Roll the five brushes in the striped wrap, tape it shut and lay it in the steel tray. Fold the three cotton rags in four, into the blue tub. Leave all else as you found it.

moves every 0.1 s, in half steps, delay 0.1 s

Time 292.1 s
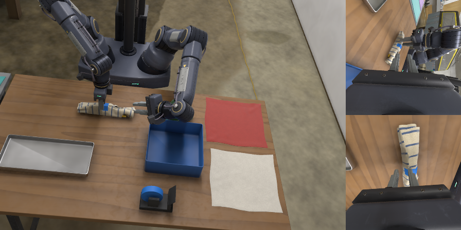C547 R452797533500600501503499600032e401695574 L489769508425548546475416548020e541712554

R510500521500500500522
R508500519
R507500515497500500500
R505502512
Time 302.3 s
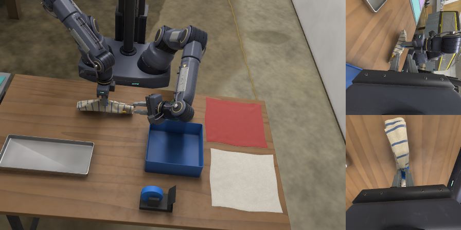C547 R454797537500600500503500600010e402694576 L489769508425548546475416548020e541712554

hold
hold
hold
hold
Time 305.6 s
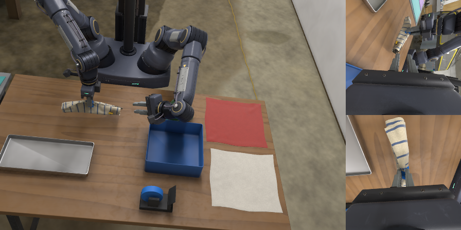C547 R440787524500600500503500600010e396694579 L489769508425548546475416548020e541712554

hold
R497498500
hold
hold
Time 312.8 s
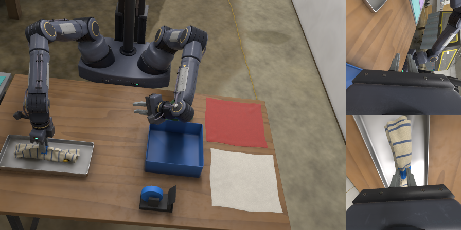C547 R404803472500599489511511599017e392723553 L489769508425548546475416548020e541712554

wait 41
R500498503500500500517
hold
hold
hold
hold
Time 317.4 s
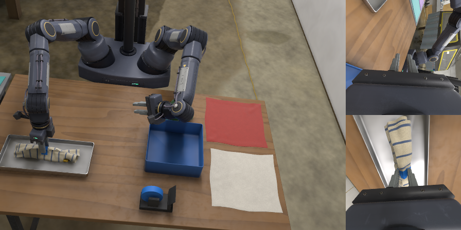C547 R404803472500599489511510599034e392723554 L489769508425548546475416548020e541712554

hold
R501498502500500500516
R501496502
R501494502
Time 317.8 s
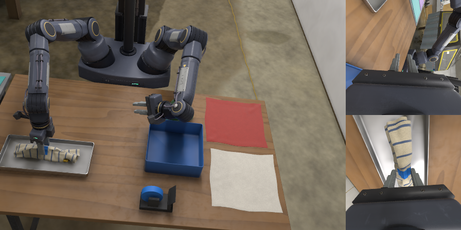C547 R404803472500599490512510599050e392723553 L489769508425548546475416548020e541712554

R501486502
R503476503e498498501
R504462505e498492504
R504454507
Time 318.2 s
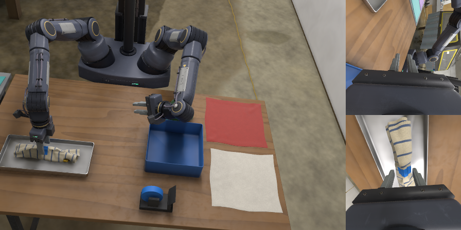C547 R404799473500599490512510599050e391721554 L489769508425548546475416548020e541712554

R512448514503498500500
R520446520506494500500
R522452523507494502500
R517460523506494500500
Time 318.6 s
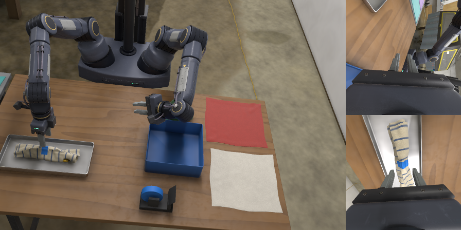C547 R407788475500600492509508599050e393716557 L489769508425548546475416548020e541712554

R511476517504496499500
hold
hold
hold
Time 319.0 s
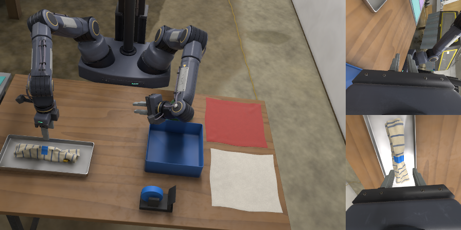C547 R409784478500600495507505600050e394715558 L489769508425548546475416548020e541712554

hold
L498498501
L495496497497496503500
L488492492492492506500
L483486486488490508500
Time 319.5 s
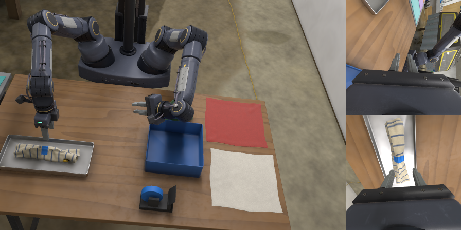C547 R409784478500600495507505600050e394715558 L487768507423548542476417550020e542711555

L479482478485486507500e495486510
L475478471482480510500e493482514
L474474467479476513500e497478518
L473468460476472515500e500476521
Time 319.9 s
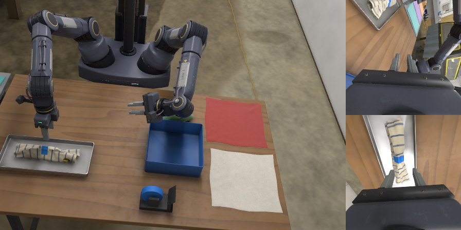C547 R409784478500600495507505600050e394715558 L482764500415546525475422557020e541707558

L478462450473464515500e499472527
L486458444473460512500e500470531
L496454440474456509500e500468534
L511454436474450509500e501466538
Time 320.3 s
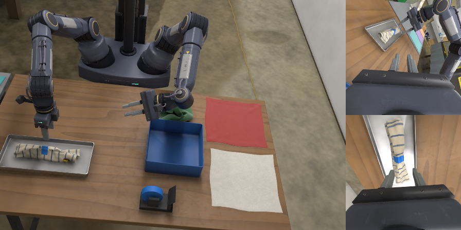C547 R409784478500600495507505600050e394715558 L479756488409539491464431563020e541700565

L528454434474444506500e502466543
L546458437477440504500e503466547
L567464443482436500500e503466550
L588474452489432496500e504468551
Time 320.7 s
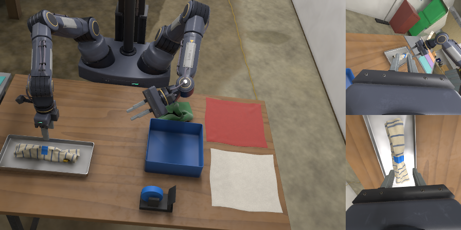C547 R409784478500600495507505600050e394715558 L488747474422531446440440552020e542693575

L606486467496430495500e508470553
L626496485503428495500
L644508503513428497500
L658520523521426500500
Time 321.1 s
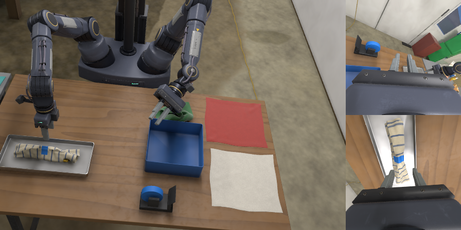C547 R409784478500600495507505600050e394715557 L515746470461536415420441512020e544687588

L657532545528426505500e518486555
L651542569535426510500
L634552593539430512500
L609558612543438513500
